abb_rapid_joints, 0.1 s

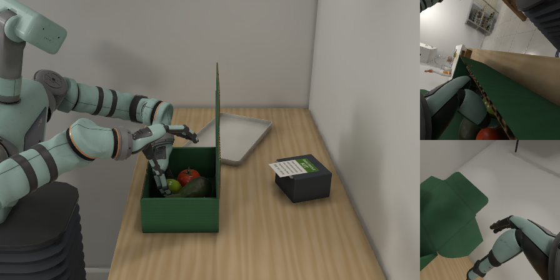R joints 13 104 20 131 71 -35 62, 502 -243 1120, 58 27 -76, 69 32 65, 81, tips 13 -10 103, 18 89 104, 3 90 105. L joints 67 43 -45 117 96 -84 -4, 466 15 888, 33 -1 -94, 15 99 4, 40, tips 12 -10 104, 18 -64 105, 3 -62 105. Torso joints 169. Base. Camera 571 -1232 1627, 0 90 -43, 100 0 0
T_ROB_R: MoveAbsJ [13.4,103.8,20.3,131.2,70.6,-34.6,61.9], vmax, fine, tool0;
T_ROB_R: g_MoveTo 80.6;
T_ROB_R: Set_thumb [12.7,-10.4,103.3];
T_ROB_R: Set_index [17.8,89.0,104.3];
T_ROB_R: Set_middle [3.4,89.7,105.3];
T_ROB_L: MoveAbsJ [67.4,43.0,-44.9,116.6,96.3,-84.2,-3.7], vmax, fine, tool0;
T_ROB_L: g_MoveTo 40.3;
T_ROB_L: Set_thumb [12.2,-10.1,104.5];
T_ROB_L: Set_index [17.5,-63.7,105.3];
T_ROB_L: Set_middle [3.4,-62.2,105.3];
Set_torso [168.7];
Set_base [0.0,0.0,0.0];

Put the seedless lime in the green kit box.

T_ROB_R: Set_thumb [12.6,-10.3,103.3];
T_ROB_R: Set_middle [3.4,89.6,105.3];
T_ROB_L: MoveAbsJ [67.5,43.0,-44.9,116.6,96.3,-84.2,-3.6], vmax, fine, tool0;
T_ROB_L: g_MoveTo 25.5;
T_ROB_L: Set_thumb [12.2,-14.1,104.5];
T_ROB_L: Set_index [17.5,-61.7,105.3];
T_ROB_L: Set_middle [3.4,-61.2,105.3];
Set_base [0.0,0.1,0.0];
